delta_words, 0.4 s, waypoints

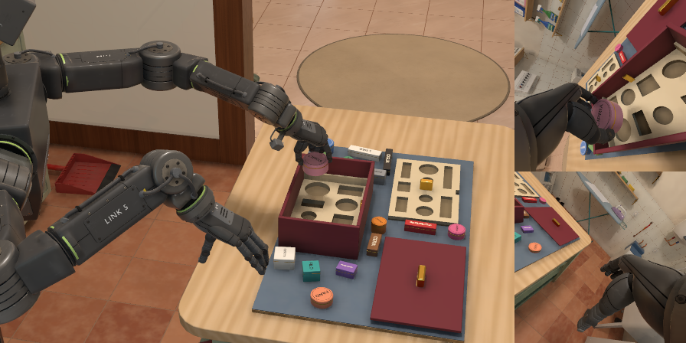R -55 888 1105, 0 100 0, 99 0 -11, 81, tips 13 -10 103, 18 89 104, 3 90 105, -11 90 102, -24 88 86. L 108 1032 1637, 1 96 26, -99 3 -10, 31, tips 13 -15 105, 12 -78 106, 5 -38 53, -9 -35 47, -18 -35 43. Base. Camera 1180, -1 54 84, 100 2 0

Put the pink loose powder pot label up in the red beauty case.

R right 0t500500500 L right 16 down 33 away 55 tipaway 1 ccw 11 close 16t501490498i500509501m500500500r500500500l501501501
